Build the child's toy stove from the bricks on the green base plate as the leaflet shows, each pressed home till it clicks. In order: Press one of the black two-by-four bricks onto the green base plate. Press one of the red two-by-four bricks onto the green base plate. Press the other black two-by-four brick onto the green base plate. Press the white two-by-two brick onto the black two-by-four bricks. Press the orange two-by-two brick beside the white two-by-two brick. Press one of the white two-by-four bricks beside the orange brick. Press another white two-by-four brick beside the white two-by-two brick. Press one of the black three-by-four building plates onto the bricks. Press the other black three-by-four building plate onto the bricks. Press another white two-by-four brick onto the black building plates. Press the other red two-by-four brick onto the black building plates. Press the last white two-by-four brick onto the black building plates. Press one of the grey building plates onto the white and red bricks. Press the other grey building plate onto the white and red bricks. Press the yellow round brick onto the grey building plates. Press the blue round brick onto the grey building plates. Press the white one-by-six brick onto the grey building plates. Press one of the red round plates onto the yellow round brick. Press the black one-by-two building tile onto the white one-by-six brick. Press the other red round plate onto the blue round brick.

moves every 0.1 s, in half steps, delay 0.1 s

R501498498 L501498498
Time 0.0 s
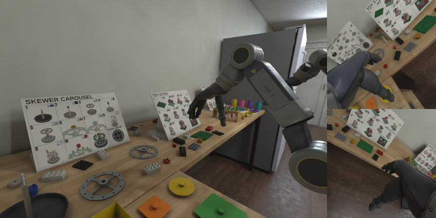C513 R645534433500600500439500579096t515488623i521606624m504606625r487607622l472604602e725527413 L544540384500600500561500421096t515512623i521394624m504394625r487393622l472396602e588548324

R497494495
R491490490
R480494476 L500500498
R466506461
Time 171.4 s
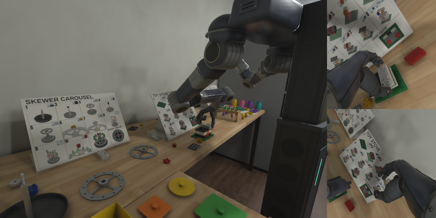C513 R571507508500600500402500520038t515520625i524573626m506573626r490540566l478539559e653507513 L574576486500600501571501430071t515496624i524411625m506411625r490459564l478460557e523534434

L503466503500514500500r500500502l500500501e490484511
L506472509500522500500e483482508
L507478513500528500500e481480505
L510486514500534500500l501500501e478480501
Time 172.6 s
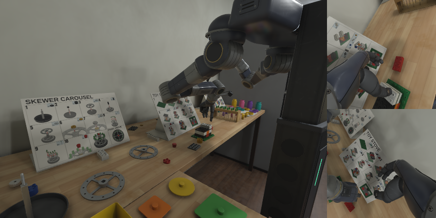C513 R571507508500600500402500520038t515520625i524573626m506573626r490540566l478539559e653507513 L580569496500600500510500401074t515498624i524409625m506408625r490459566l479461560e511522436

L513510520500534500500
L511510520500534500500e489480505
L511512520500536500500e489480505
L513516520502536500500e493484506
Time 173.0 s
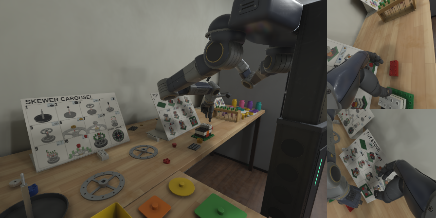C513 R571507508500600500402500520038t515520625i524573626m506573626r490540566l478539559e653507513 L583572501500600500483500401074t515498624i524409625m506408625r490459566l479461560e509519437

L512518518501536498500
L512522518500536500500
L512526518500534500500
L510528516500532500500
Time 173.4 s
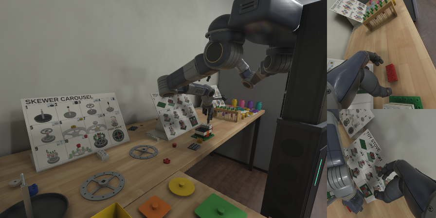C513 R571507508500600500402500520038t515520625i524573626m506573626r490540566l478539559e653507513 L586577506500600500456500410074t515498624i524409625m506408625r490459566l479461560e509515439

L510530514500528500500
L506530509502518500500
L503526503502510500500e507502504
L500514498
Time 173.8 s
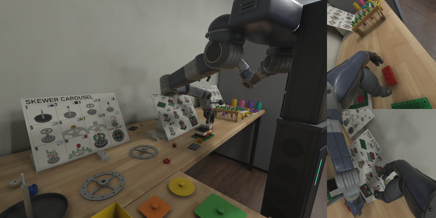C513 R571507508500600500402500520038t515520625i524573626m506573626r490540566l478539559e653507513 L588583509500600500441500419074t515498624i524409625m506408625r490459566l479461560e511515441

L500502498
hold
hold
L500504500
L502512501500500498500
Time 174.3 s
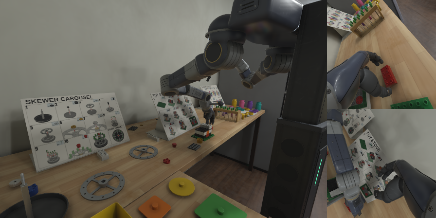C513 R571507508500600500402500520038t515520625i524573626m506573626r490540566l478539559e653507513 L588585509500600500440500420074t515498624i524409625m506408625r490459566l479461560e511514442

L502518500
L500518498
L499518496
L501516498
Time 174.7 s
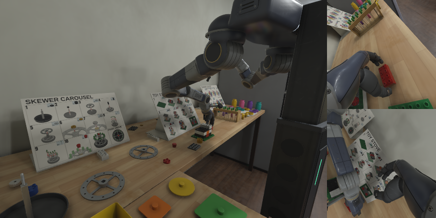C513 R571507508500600500402500520038t515520625i524573626m506573626r490540566l478539559e653507513 L588589510501600500440500420074t515498624i524409625m506408625r490459566l479461560e513516442

L501508498
hold
hold
Lt500495500i500504500m500505500
Lt500494500i500505500
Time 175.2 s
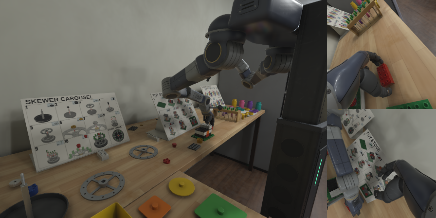C513 R571507508500600500402500520038t515520625i524573626m506573626r490540566l478539559e653507513 L588591510501600500440500420074t515498624i524409625m506408625r490459566l479461560e513518441

Li500505500m500505500
Lt500495500i500505500m500505500
Lt500495500i500505500m500505500
Lt501500500i500505500m500505500
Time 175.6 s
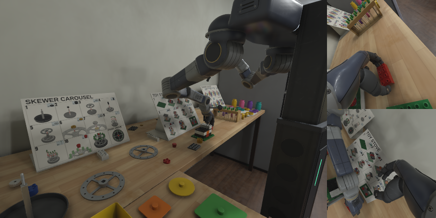C513 R571507508500600500402500520038t515520625i524573626m506573626r490540566l478539559e653507513 L588591510501600500440500420062t515492624i524415625m506415625r490459566l479461560e513518441

Lt501494500i500502500m500502500
Lt501480498i499508499m500507499r500500497l500500498
Lt502467495i499513499m500512498
Lt502465493i499516498m499515497l501500497
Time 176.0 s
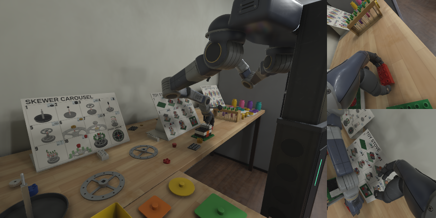C513 R571507508500600500402500520038t515520625i524573626m506573626r490540566l478539559e653507513 L588590510501600500440500420059t515490624i524416625m506416625r490459565l479461559e513518441

Lt502465493i499518498m499517497r500500497l501499497
Li499519498m499518496
Lr500500497l500500498
Lr500500497l500500498
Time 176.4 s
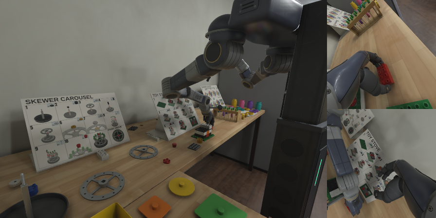C513 R571507508500600500402500520038t515520625i524573626m506573626r490540566l478539559e653507513 L588590510501600500440500420058t515489624i524417625m506417625r490459562l479460555e513518441

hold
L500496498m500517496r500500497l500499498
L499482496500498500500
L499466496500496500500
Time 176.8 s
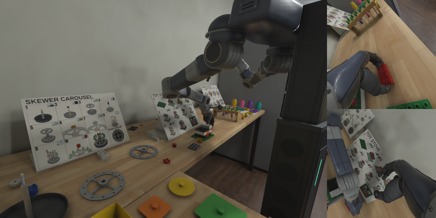C513 R571507508500600500402500520038t515520625i524573626m506573626r490540566l478539559e653507513 L588590510500600500440500420058t515490624i524417625m506417625r491460559l479460553e513517441

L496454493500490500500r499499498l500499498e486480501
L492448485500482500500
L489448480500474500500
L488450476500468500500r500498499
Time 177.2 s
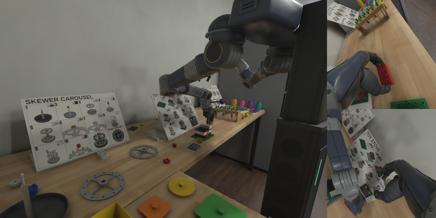C513 R571507508500600500402500520038t515520625i524573626m506573626r490540566l478539559e653507513 L587580508501600500449500414058t515490624i524417625m507417625r490459556l478459551e510514441

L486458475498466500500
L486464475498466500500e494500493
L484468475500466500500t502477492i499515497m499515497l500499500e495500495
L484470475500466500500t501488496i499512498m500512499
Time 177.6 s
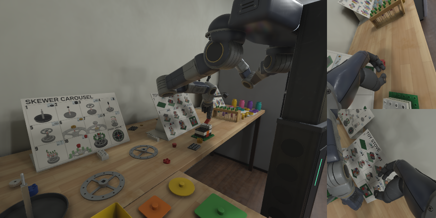C513 R571507508500600500402500520038t515520625i524573626m506573626r490540566l478539559e653507513 L583571503501600500473500404008t517457618i523435623m506433621r490457556l478459551e508515438

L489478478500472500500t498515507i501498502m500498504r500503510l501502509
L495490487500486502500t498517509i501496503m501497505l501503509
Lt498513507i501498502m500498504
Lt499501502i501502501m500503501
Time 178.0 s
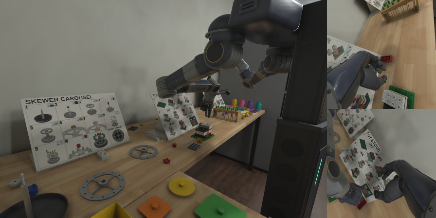C513 R571507508500600500402500520038t515520625i524573626m506573626r490540566l478539559e653507513 L581567499501600500490500401014t515465624i523437625m506436625r490460565l479461559e507516437

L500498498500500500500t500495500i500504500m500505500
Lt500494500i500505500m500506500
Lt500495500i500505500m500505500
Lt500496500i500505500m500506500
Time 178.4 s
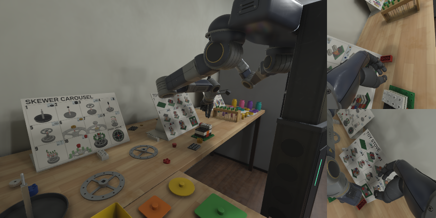C513 R571507508500600500402500520038t515520625i524573626m506573626r490540566l478539559e653507513 L581567499501600500490500401005t515461624i524441625m506443626r490460566l479461560e507516437

L502498500t500510500i500493500m500492500
L504496507500504500500t500520500i500483500m500484500
L507500519500510500500t500521500m500484499
L513516536500516500500i500488500m500487500
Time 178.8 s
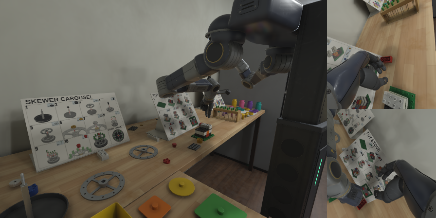C513 R571507508500600500402500520038t515520625i524573626m506573626r490540566l478539559e653507513 L582567501501600500487500401024t515472625i524433626m506434626r490460566l479461560e508516438

L517530552500524500500m500493500
L517538562500530500500
L513538561502534500500
L507534554502536500500e522486523
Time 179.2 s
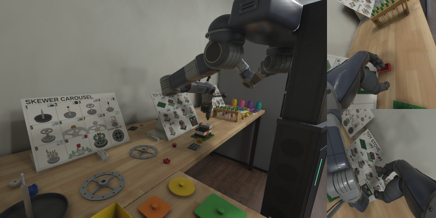C513 R571507508500600500402500520038t515520625i524573626m506573626r490540566l478539559e653507513 L585574513500600499468499405042t515481625i524425626m506425625r490460566l479461560e512515442

L501532545502534500500e522486523
L499532537502532500500
L501530529502526500500
L500524518502518500500
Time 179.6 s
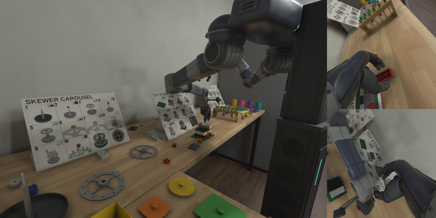C513 R571507508500600500402500520038t515520625i524573626m506573626r490540566l478539559e653507513 L586581523500600499445499416042t515482625i524425626m506425625r490460566l479461560e517513447

L498518509502510500500
hold
hold
hold
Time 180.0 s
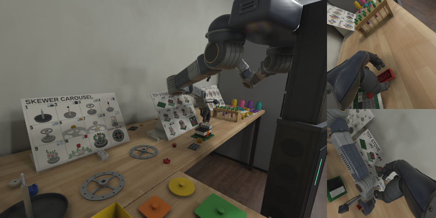C513 R571507508500600500402500520038t515520625i524573626m506573626r490540566l478539559e653507513 L586585526500600500440500420042t515482625i524425626m506425625r490460566l479461560e520514448

hold
L497492497
L495488495
L490496494
L486506495
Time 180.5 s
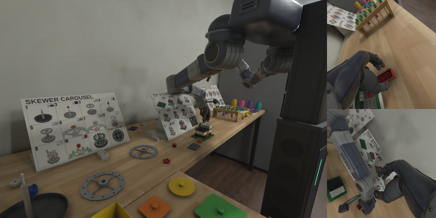C513 R571507508500600500402500520038t515520625i524573626m506573626r490540566l478539559e653507513 L585583525500600500440500420042t515482625i524425626m506425625r490460566l479461560e519514447

L491506496
L495502497
hold
hold
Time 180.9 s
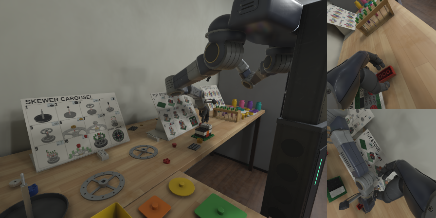C513 R571507508500600500402500520038t515520625i524573626m506573626r490540566l478539559e653507513 L583585525500600500440500420042t515482625i524425626m506425625r490460566l479461560e518515446

L501504496498502500500
L501510496
L501516498
L501520498
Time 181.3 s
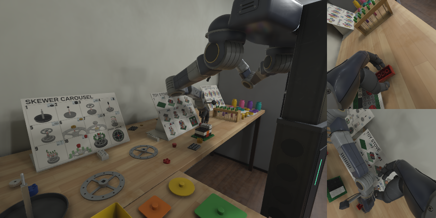C513 R571507508500600500402500520038t515520625i524573626m506573626r490540566l478539559e653507513 L583586525500600499439499420042t515482625i524425626m506425625r490460566l479461560e519515446

L501520496
L499516496
L500508498
hold
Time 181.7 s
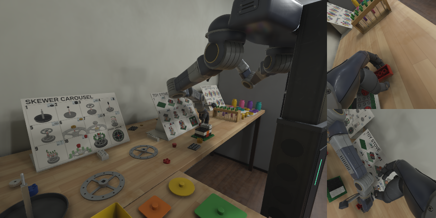C513 R571507508500600500402500520038t515520625i524573626m506573626r490540566l478539559e653507513 L583591525500600499439499420042t515482625i524425626m506425625r490460566l479461560e520518446

hold
Lt500494500i500505500m500504500
Lm500505500
Lt500494500i500506500m500505500
Lt500495500i500506500m500505500
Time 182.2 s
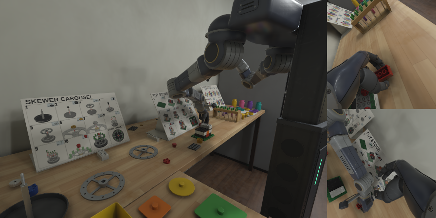C513 R571507508500600500402500520038t515520625i524573626m506573626r490540566l478539559e653507513 L583591525500600499439499420035t515478625i524428626m506428625r490460566l479461560e521518446

Lt500495500i500506500m500505500
Lt500501500i500501500m500505500
Lt501488497i499506498m500505498r500500499l500500499
Lt502475492i498511496m499509496r500500497l500500497
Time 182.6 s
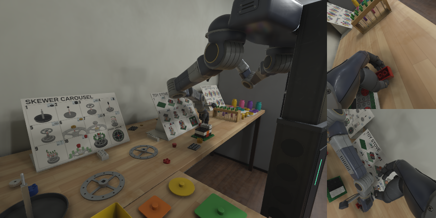C513 R571507508500600500402500520038t515520625i524573626m506573626r490540566l478539559e653507513 L583591525500600499439499420029t515476625i524432626m506432626r490460566l479461560e521518446

Lt504465487i498516495m499513494l501500497
Lt503467487m499514494r500500497
Li498517495m500515494r500500497l501499497
hold
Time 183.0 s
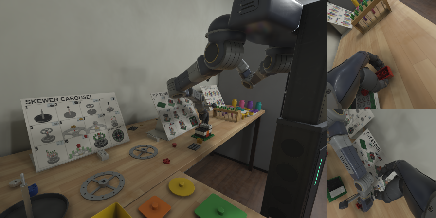C513 R571507508500600500402500520038t515520625i524573626m506573626r490540566l478539559e653507513 L583591525500600499439499420026t515473624i524433625m506432625r490460563l479461557e521518446

Lt503469488r500500497
Rt500496500i500504500m500504500 L499496496r500499497l500500498
R502494500494504501500t500488500i500512500m500512500 L501484496e495488503
R505488503488508503500t500483500i500517500m500518500 L501472494r500499498l500500498e489482505
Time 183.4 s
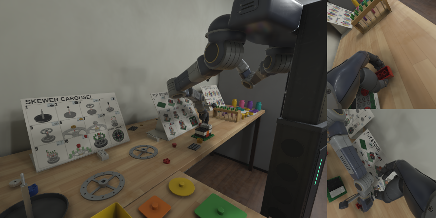C513 R571507508500600500402500520039t515520625i524574626m506574626r490540566l478539559e653507513 L583590525500600499439499420026t515473624i524433625m507432625r490460559l479460554e521518446

R508486506483512506500 L502468491501498498500
R508486508475516508500 L501470485503498495500
R506490507471518509500 L493468481506498490500r499499499l500499499
R504494507471518509500 L486464477510498483500
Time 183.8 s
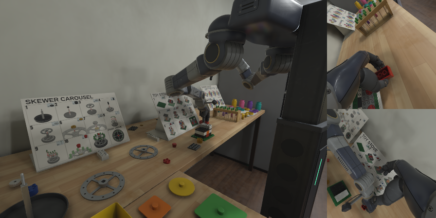C513 R572505509496599486404500529073t515504625i524591626m506591626r490540566l478539559e655508512 L584584523502600501440501420026t515473624i524433625m507432625r490459557l479460552e517515445

R503498505471518507500 L476456469515498476500
R501502504469520507500 L468448462520496471500r500499499l500499499e438524422
R499506502469520509500 L464446459521494468500e442526411
R499508502471520509500 L459450458519496467500
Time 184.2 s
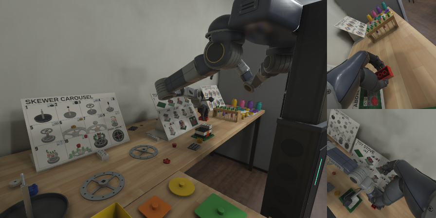C513 R572504511486593465409502542074t515503624i524591626m506591626r490540566l478539559e656514510 L579575518518597512444521420026t515473624i524433625m507432625r490458557l478459551e505519432

R499510502471520509500 L457452459519496469500
R498512500469518509500 L457452459519496469500
R498514499469518509500 L457454459519496469500
R496514499471520507500 L455456459519496469500
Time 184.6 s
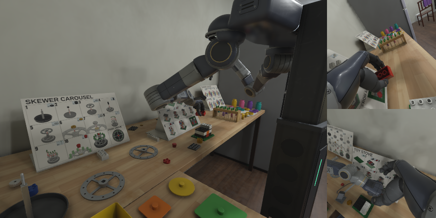C513 R571506511473581448416507555074t515503624i524591626m506591626r490540566l478539559e657521506 L571563510541587528455546423026t515473624i524433625m507432625r490458556l478458551e497527410

R495516497471520507500 L453458460519496469500
R493516498469520509500 L454458462519496469500
R491518496469520509500 L456458461519496469500e569552434
R490522494471518509500 L456460461519496469500e568542449
